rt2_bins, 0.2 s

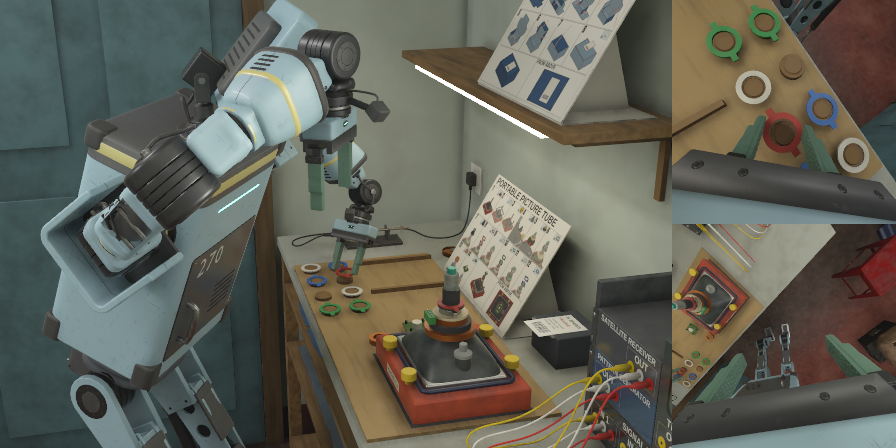R 403 -182 526, 0 0 -100, 0 -100 0, 110. L 145 590 52, -11 -48 -87, -97 22 0, 51. Base. Camera 844 -1352 926, -33 88 -34, 94 34 -2

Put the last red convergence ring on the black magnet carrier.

0 128 128 128 128 128 128 0 143 112 149 128 128 128 160 128 128 128
